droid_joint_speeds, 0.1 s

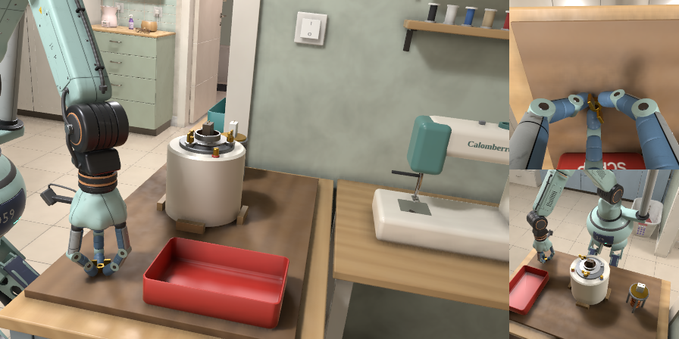R joints 27 27 108 7 36 -93, 398 -215 30, 0 0 -100, 49 87 -1, 12, tips 0 -13 146, 13 7 146, -13 7 146. Torso joints 198. Base. Camera 760 -838 494, -16 92 -36, 97 21 10

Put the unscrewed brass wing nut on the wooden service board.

[0.00, 0.00, 0.00, 0.00, 0.00, 0.00, 0.89, 0.000, -0.022, 0.001, 0.011, 0.020, 0.000, -0.012, 0.020, 0.001, 0.000, 0.000, 0.000, 0.00]
